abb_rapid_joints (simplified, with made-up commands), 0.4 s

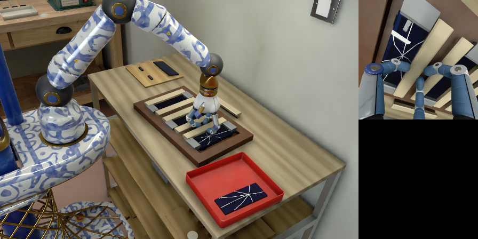R joints 28 34 -2 96 2 50 -122, 484 -238 871, 0 1 -100, -1 100 2, 27, tips 0 -27 134, 14 13 131, -14 13 131. Torso joints 486. Base. Camera -147 -930 1592, 48 64 -59, 81 -58 3
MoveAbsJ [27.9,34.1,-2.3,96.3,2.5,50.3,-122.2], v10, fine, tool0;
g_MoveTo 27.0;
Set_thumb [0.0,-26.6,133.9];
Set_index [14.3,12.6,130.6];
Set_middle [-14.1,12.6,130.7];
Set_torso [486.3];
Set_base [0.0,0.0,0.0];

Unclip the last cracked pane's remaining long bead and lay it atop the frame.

MoveAbsJ [26.1,29.3,-2.1,97.1,1.9,54.2,-119.8], v150, fine, tool0;
g_MoveTo 12.3;
Set_thumb [0.0,-12.9,126.2];
Set_index [7.2,4.6,124.9];
Set_middle [-8.1,4.6,124.7];
